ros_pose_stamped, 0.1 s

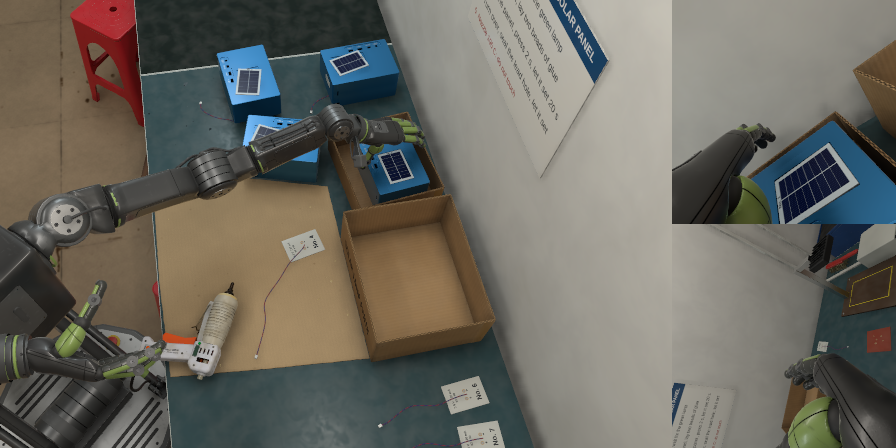R 366 117 1235, 19 98 10, 90 -13 -41, 96, tips 15 -12 123, 21 106 124, 4 106 126, -13 107 122, -28 103 103. L 423 859 822, 17 19 -97, -61 -75 -26, 96, tips 15 32 111, 21 -124 112, 4 -124 113, -13 -125 109, -29 -121 89. Camera 756 -16 2083, -24 44 -87, 84 54 4
right_pose: {position: {x: 0.3655, y: 0.1169, z: 1.2348}, orientation: {x: -0.596, y: -0.308, z: -0.459, w: 0.582}}
right_gripper: {position: 0.0960}
right_thumb: {thumb_x: 0.0149, thumb_y: -0.0122, thumb_z: 0.1226}
right_index: {index_x: 0.0211, index_y: 0.1055, index_z: 0.1239}
right_middle: {middle_x: 0.0039, middle_y: 0.1057, middle_z: 0.1257}
right_ring: {ring_x: -0.0126, ring_y: 0.1070, ring_z: 0.1215}
right_little: {little_x: -0.0278, little_y: 0.1033, little_z: 0.1028}
left_pose: {position: {x: 0.4229, y: 0.8587, z: 0.8221}, orientation: {x: -0.933, y: 0.336, z: -0.047, w: 0.121}}
left_gripper: {position: 0.0960}
left_thumb: {thumb_x: 0.0152, thumb_y: 0.0316, thumb_z: 0.1112}
left_index: {index_x: 0.0210, index_y: -0.1239, index_z: 0.1122}
left_middle: {middle_x: 0.0038, middle_y: -0.1244, middle_z: 0.1132}
left_ring: {ring_x: -0.0127, ring_y: -0.1251, ring_z: 0.1092}
left_little: {little_x: -0.0292, little_y: -0.1207, little_z: 0.0886}

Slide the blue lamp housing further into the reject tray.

right_pose: {position: {x: 0.3658, y: 0.1172, z: 1.2346}, orientation: {x: -0.596, y: -0.308, z: -0.459, w: 0.582}}
right_thumb: {thumb_x: 0.0150, thumb_y: -0.0121, thumb_z: 0.1226}
right_index: {index_x: 0.0211, index_y: 0.1056, index_z: 0.1239}
right_middle: {middle_x: 0.0040, middle_y: 0.1059, middle_z: 0.1257}
right_ring: {ring_x: -0.0126, ring_y: 0.1066, ring_z: 0.1217}
right_little: {little_x: -0.0280, little_y: 0.1042, little_z: 0.1021}
left_pose: {position: {x: 0.4288, y: 0.8648, z: 0.8211}, orientation: {x: -0.931, y: 0.339, z: -0.049, w: 0.124}}
left_thumb: {thumb_x: 0.0152, thumb_y: 0.0305, thumb_z: 0.1122}
left_index: {index_x: 0.0215, index_y: -0.1234, index_z: 0.1126}
left_middle: {middle_x: 0.0037, middle_y: -0.1243, middle_z: 0.1132}
left_ring: {ring_x: -0.0128, ring_y: -0.1258, ring_z: 0.1098}
left_little: {little_x: -0.0291, little_y: -0.1210, little_z: 0.0883}
